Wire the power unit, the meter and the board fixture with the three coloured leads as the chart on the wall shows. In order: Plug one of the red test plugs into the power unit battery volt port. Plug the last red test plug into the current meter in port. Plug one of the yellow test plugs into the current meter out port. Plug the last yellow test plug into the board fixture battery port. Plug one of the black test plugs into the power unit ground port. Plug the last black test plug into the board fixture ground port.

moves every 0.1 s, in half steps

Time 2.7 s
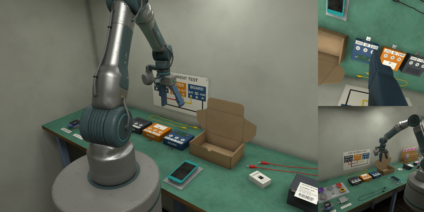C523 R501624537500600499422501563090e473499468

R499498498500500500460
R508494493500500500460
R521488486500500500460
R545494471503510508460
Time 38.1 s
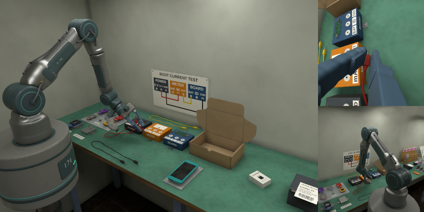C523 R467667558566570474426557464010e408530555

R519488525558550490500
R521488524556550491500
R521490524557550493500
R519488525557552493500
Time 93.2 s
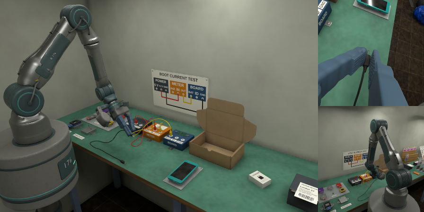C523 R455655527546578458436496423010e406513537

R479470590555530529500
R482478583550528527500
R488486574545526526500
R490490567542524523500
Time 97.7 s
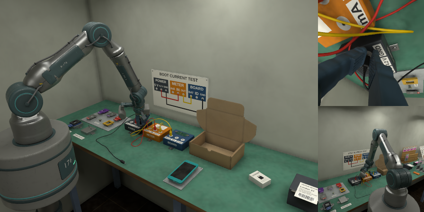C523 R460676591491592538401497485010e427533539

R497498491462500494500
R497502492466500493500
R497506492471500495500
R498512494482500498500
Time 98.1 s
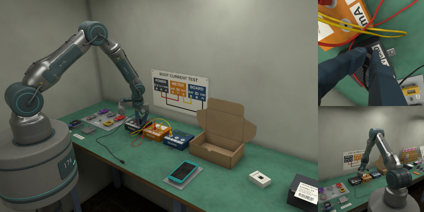C523 R460676589495599516401498486010e422533544

R497520497
R497522497
R496522495
hold
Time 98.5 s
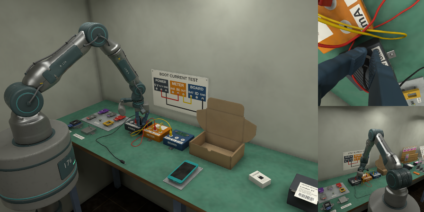C523 R460677589496599514401498486010e422534545

R495514493
R496508495
R496502495
R495498498
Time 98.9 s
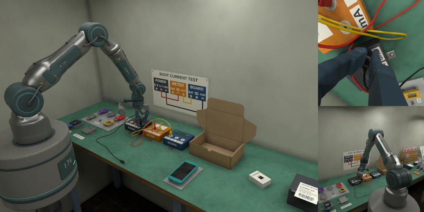C523 R460677589496599514401498486010e422534545

R495494498
hold
hold
R497494497500500500511
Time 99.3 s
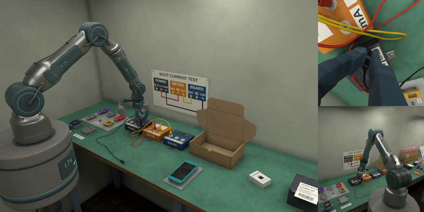C523 R460677589496599513401498486010e422534545

hold
hold
hold
R497488499
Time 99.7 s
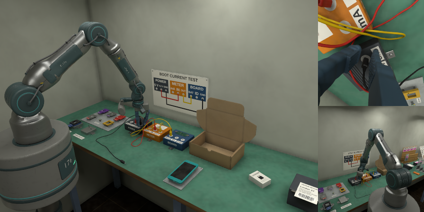C523 R460676589496599513401497486021e422533545

R495472498
R494442496498498501500
R493412492492496503500
R489402476477492506500
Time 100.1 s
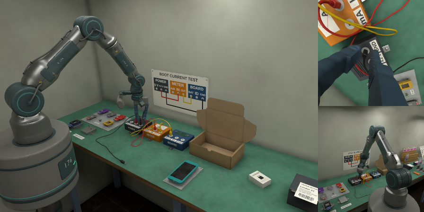C523 R459664588494599509401496484021e418527543

R480418448457484511500
R475450416441478508500
R472486389439476500500
R471512375443474495500
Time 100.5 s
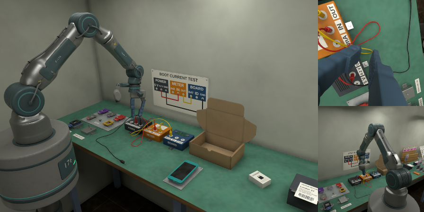C523 R454656570493596471405485474021e413523543

R469526371448472491500
R472532372452470489500
R473536376455468486500
R474536378456464484500
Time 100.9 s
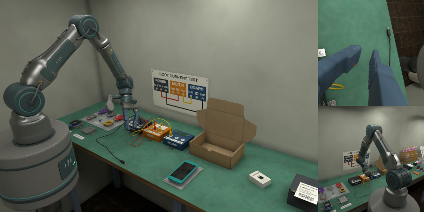C523 R449662545509582443411481459021e412526548

R473536380458460483500
R473538380462456482500
R474540384465454478500
R477542398474456480500
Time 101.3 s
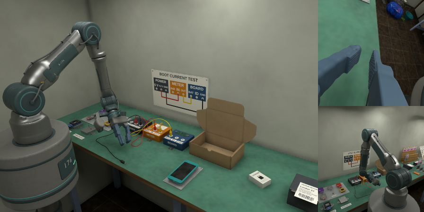C523 R445670522538562432424480439021e411534555

R482544419483460483500
R486542443492472490500
R491534467
R497520484
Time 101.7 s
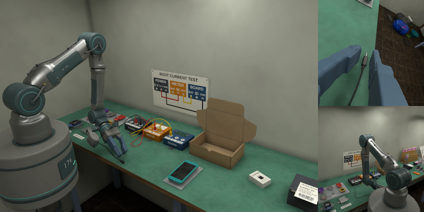C523 R443678512553556436433481428021e414546562

R497508492500500500500
hold
hold
hold
R499502496
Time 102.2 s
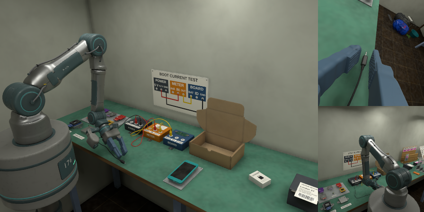C523 R443679512553556436433481428021e415548562

R500508494
R500516489
R500520487
R500522489
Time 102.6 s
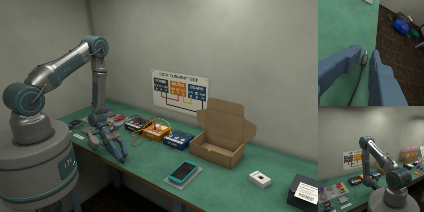C523 R443682510552556436433481428021e417551562

R499520492
R497516492
R498510494
R498508494500500500479
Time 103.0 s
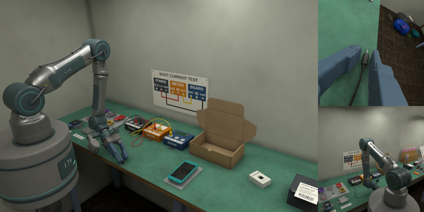C523 R443685510553556436433482428021e418555563

hold
hold
hold
R493504492
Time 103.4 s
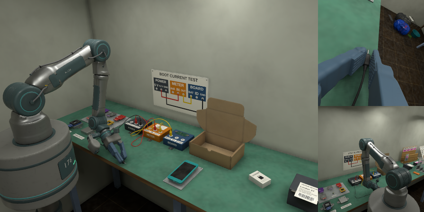C523 R444685510554556437433482428011e418555563

R494494494
R493482498
R496464506
R494454513
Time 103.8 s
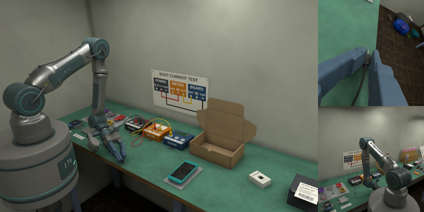C523 R443682510553556436433481428010e417551562

R496458512
R496468508
R499482503
hold
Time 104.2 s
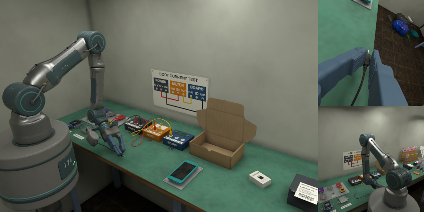C523 R443675512553556436433481428010e414545561

hold
hold
R499480498
R504460501503502501500
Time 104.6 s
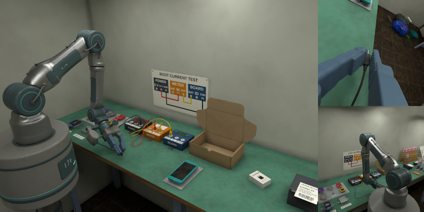C523 R443673512553556436433481428010e414544561

R522436507511508500500
R545424514522516501500
R568428519537528502500
R582442522549538502500
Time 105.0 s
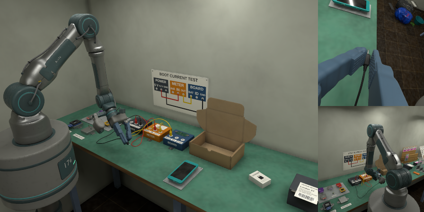C523 R454660516543569441423493436010e413524545

R585458525556542502500
R583468524558542501500
R578478523558542503500
R576482522560542502500
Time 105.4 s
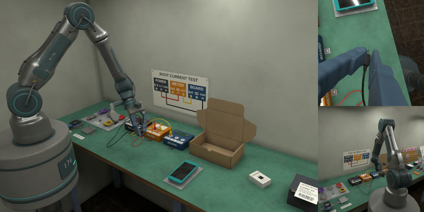C523 R470655521526589462407512464010e415513525

R572486524558540501500
R567490523556540502500
R561494523551536501500
R557498522549534500500
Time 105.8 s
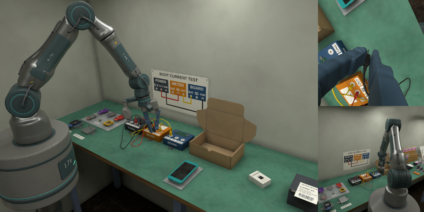C523 R483653525519598488402518493010e420512513

R552500520545532501500
R548502521541530503500
R548504523540528501500
R550504527540528501500
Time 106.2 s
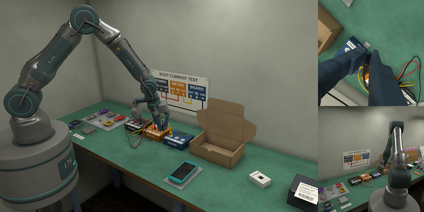C523 R496654530519597516404515523010e426515507

R556508531543530502500
R563512535545532501500
R575524544547534502500
R579532549547532501500
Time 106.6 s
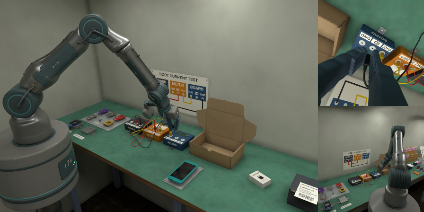C523 R510658538523589539412502547010e435524503

R568544544536524500500
R550548533521514499500
R526542520
R507530513
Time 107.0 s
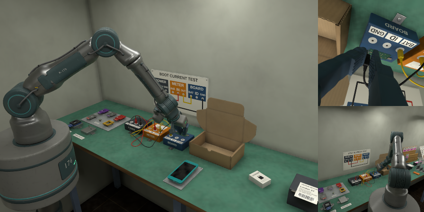C523 R520667543527583548416496555010e444537503

R497514503
hold
R496498499
hold
hold
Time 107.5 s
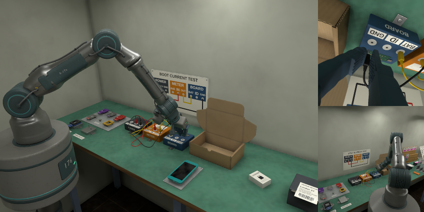C523 R520669544527583548416496555010e445539503

hold
hold
R496496499
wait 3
R495500498
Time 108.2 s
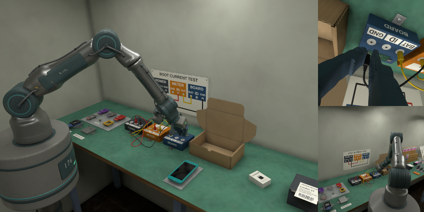C523 R520668544527583548416496555010e444538503

R495504498
R493506498
R493506498
R493506498
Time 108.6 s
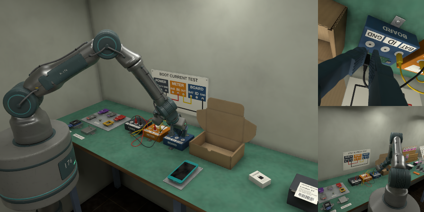C523 R519670544527583548416496555010e445539504

R495508498
R495508498
R495508498502500499500
R495508498
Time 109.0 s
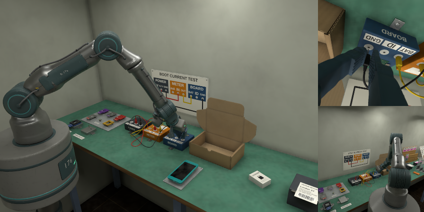C523 R518672544527583548416496554010e445540504

R497508497
R497506499
R497506499
R497506499
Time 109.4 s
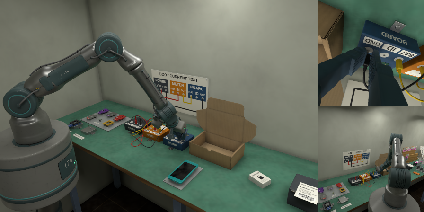C523 R518674544528583549416496554010e446542504

R497508499
R497506499
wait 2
R497502499
hold
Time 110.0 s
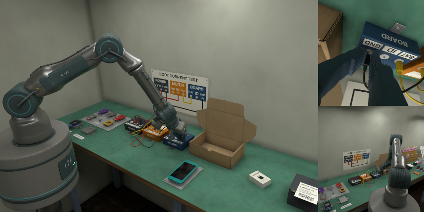C523 R518675544527583549416496554010e447543504

R495502498495500504500
R494502496487500511500
R492502496476498517500
R490500495469498519500
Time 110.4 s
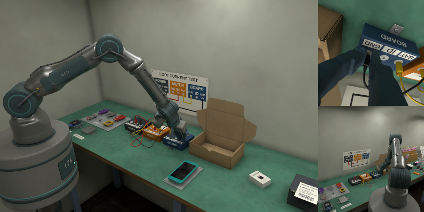C523 R518676543522588542416495554010e446543506

R490500495467498520500
R492502494469498521500
R492506494472500518500
R494514494482500510500
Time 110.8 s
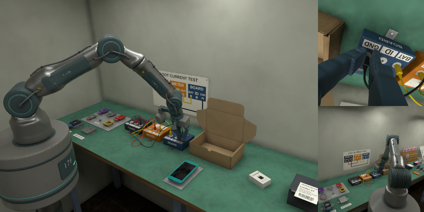C523 R518675543510597524416495554010e446545512

R494520496
R495522498
R495518498499500503500
R492516496
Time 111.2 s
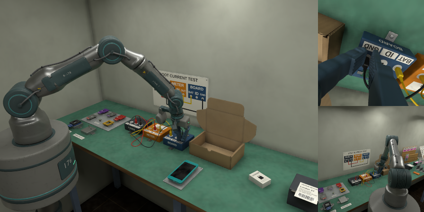C523 R518677542508598520416496554010e447547512

R492514496
R492508496
R493502498
R493498498
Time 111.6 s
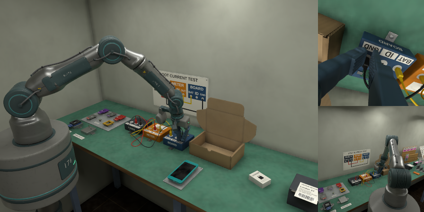C523 R518677542508598519416496554010e446546512

R493496498
R493494498
hold
hold
R497496497500500500500
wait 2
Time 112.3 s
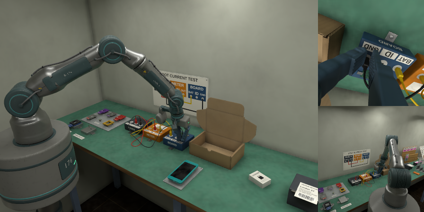C523 R518677542508598518416496555010e446546513

hold
R497496499
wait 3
R497496499500500500511
hold
hold
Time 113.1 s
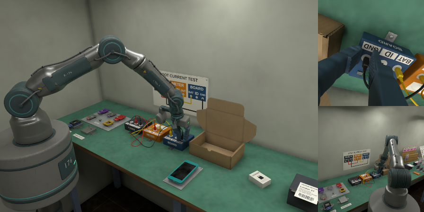C523 R517677542507598518416496555019e446546513

hold
hold
R495486498
R490468497503500501500
R485438493
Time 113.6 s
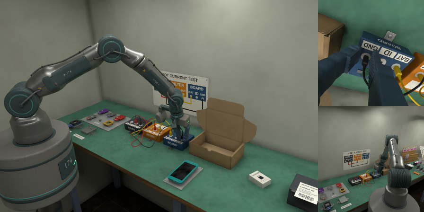C523 R517674542507598519416496555021e445544512

R479410488504498501540
R464396483515496499540
R447396481527496499540
R435400478536498494540
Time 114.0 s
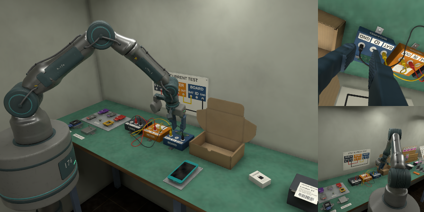C523 R510656539507596528415491552042e437528506

R431402480538498489500
R431404480536502481500
R433406479532504476500
R442418480527508474500
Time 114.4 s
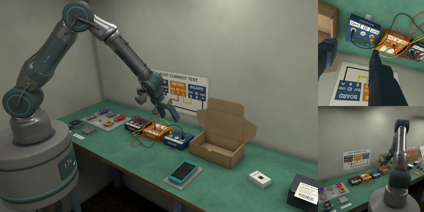C523 R497636536519584550415489551063e422510496

R454432482519508476500
R468452488511508483500
R480466492505504490500
R488482496
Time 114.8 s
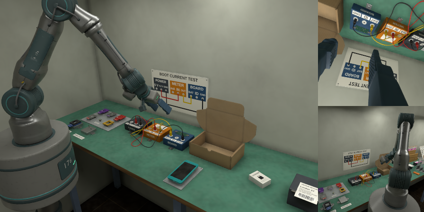C523 R490626533533576556416496555063e410501492

R493492498502500499500
hold
R498498501
hold
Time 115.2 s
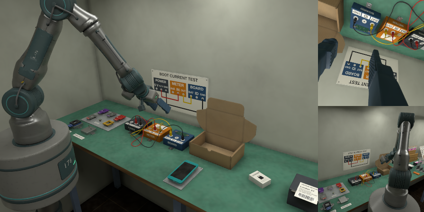C523 R489625533533575557416495555063e409501492

hold
hold
hold
hold
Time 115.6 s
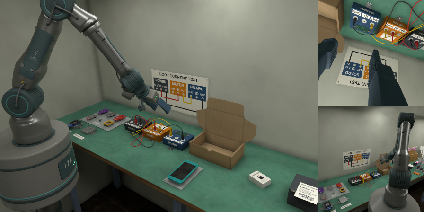C523 R489625533533575557416495555063e409501492

hold
hold
hold
hold
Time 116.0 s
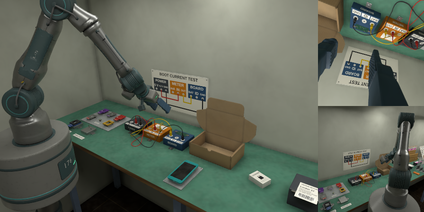C523 R489625533533575557416495555063e409501492

done
